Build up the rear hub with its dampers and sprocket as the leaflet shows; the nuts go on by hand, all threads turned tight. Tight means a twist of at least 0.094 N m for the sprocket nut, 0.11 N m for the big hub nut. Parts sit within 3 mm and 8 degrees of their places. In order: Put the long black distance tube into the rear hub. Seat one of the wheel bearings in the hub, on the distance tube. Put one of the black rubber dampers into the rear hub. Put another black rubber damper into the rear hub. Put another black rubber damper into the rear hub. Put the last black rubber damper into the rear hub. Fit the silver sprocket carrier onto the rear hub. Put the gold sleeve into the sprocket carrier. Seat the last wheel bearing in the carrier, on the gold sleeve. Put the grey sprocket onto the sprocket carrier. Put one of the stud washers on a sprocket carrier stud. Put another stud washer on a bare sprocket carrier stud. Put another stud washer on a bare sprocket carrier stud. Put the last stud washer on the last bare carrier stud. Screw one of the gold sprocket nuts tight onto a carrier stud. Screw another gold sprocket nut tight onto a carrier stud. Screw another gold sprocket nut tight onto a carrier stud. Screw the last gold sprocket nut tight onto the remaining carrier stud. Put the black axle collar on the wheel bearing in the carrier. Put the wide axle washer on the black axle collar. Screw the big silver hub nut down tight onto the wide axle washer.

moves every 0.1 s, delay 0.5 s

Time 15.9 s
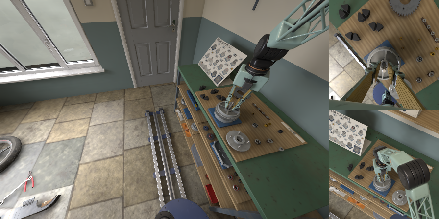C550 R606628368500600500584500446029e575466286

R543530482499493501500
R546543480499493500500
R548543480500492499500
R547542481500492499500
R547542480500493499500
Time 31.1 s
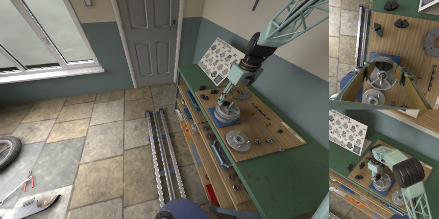C550 R604631379500600501597500523071e575471293

hold
R499490502500502500505
R496483506500505500500
R489487517500513500500
R482500529499522500500
R476509538499529500500
R473511543500533500500
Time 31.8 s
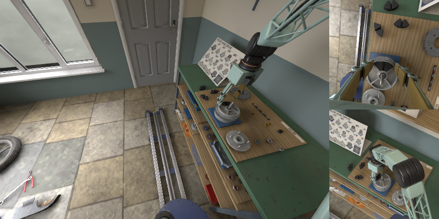C550 R603631379500600501597500523085e575471292

R472513546501535500500
R471514547501536500500
R475520541501531500500
R481528531502523500500
R489531518502514500500
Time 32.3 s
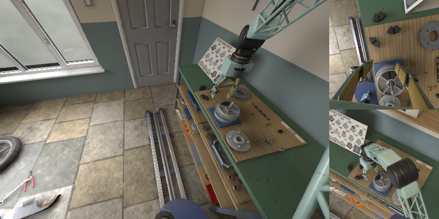C550 R595628393500600500599500486090e571474298

R495527507
R499517502503501501500
R500507500
hold
hold
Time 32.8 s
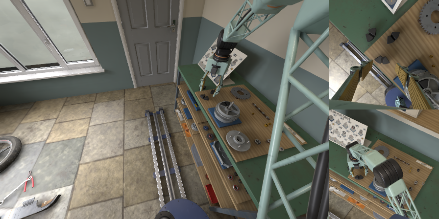C550 R583639413501600498577498436090e564489315

hold
hold
hold
R501507500
R501513500
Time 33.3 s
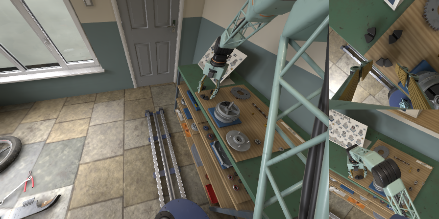C550 R582644414500600500575500434090e565492319

R500514501
R499509500
R500505500
hold
hold
R500500500500500500476
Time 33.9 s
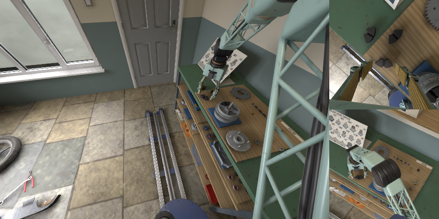C550 R582647414500600500575500434090e565493319

hold
hold
hold
hold
hold
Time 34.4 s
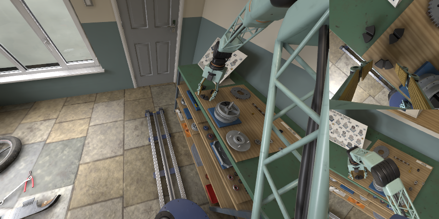C550 R582650414500600500575500434090e565495321

hold
R500500500500500500494
hold
hold
hold
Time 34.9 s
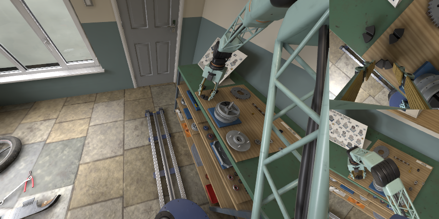C550 R582650414500600500575500434071e565495321

hold
R500491499
R500479497
R502464491500503500500
R505457483499507500500
R509459468499512500500
R513465454499517500500
R515470445499520501500
R516473442498522501500
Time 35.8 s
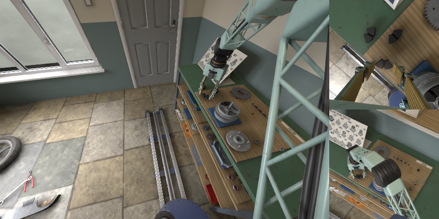C550 R582644413500600501575500434071e565493319

R516476442497522501500
R516480444497521500500
R514492452497518500500
R511507463496514500500
R507518479496508500500
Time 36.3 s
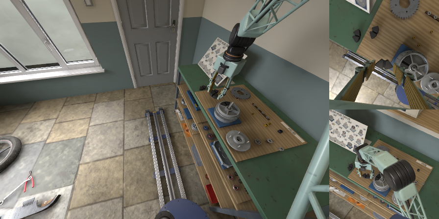C550 R588625392500600503554502416071e566474299

R503520491
R500513499499501499500
hold
hold
hold
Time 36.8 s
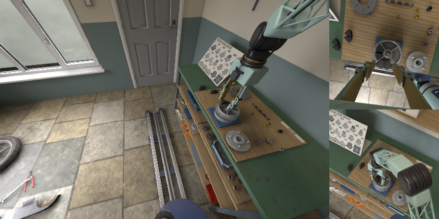C550 R595621367500600501524501403071e568461279

hold
hold
hold
hold
hold
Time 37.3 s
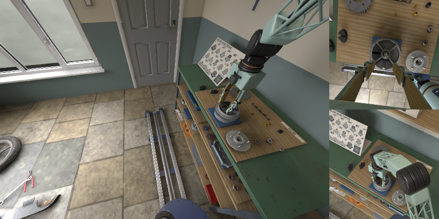C550 R595625366501600500522500402071e569462281

R501504499
R501507499
R500508500
R500505501
hold
R500501500
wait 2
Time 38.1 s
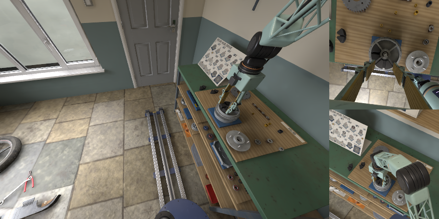C550 R596627366500600500522500402071e569463282

hold
R500503500
R500506500
R500505500
hold
hold
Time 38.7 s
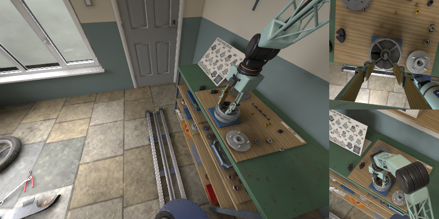C550 R596628366501600500522500402071e569463283

hold
R500501500500500500514
hold
hold
hold
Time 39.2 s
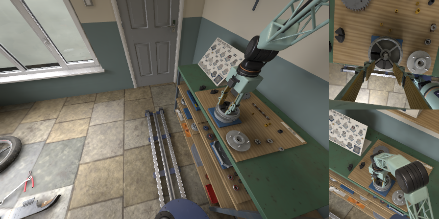C550 R596630366501600500522500402071e570464284

hold
hold
R500491502500501500505
R501483505500503500500
R503484515500510500500
R505492527500519500500
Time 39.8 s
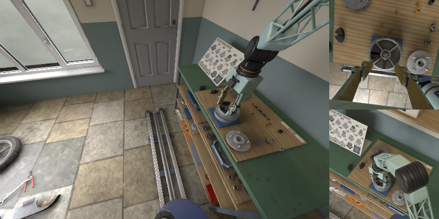C550 R596630366501600500522500402085e570464284

R507500539499527501500
R508503546500531501500
R510506551500534500500
R509505552501536499500
R510505554502537499500
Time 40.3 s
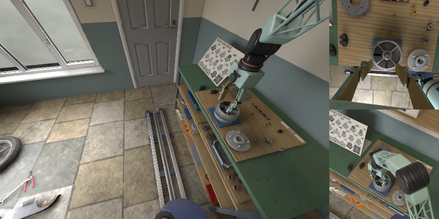C550 R597624371501600501512501401090e569463283

R510505554502537499500
R510505554502537499500
R509507554502536499500
R508511551503534499500
R508518547503531499500
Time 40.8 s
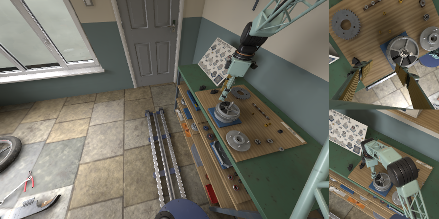C550 R601626395500600498452498412090e573476300

R506529534503522499500
R504538520503513499500
R501534509503506499500
R500523503
R500512501
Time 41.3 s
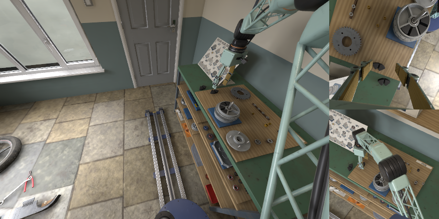C550 R606629423500600498408499461090e577496319

hold
hold
hold
hold
hold
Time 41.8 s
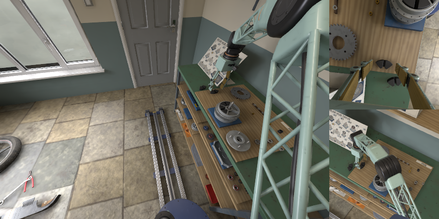C550 R607644431500600499403500478090e579509329

hold
R500506500
R500512499
R500514500
R500510500
R500505500
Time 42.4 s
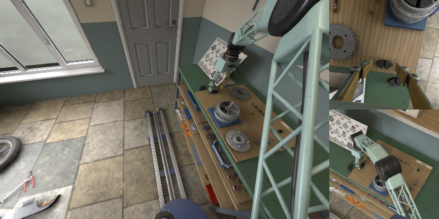C550 R607645431500600500403500477090e579509328

hold
hold
R500500500500500500476
hold
hold
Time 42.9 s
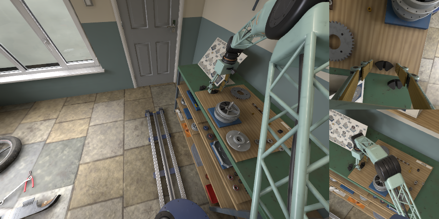C550 R607650431500600500403500477090e579511330

hold
hold
hold
hold
hold
R500491499500500500494
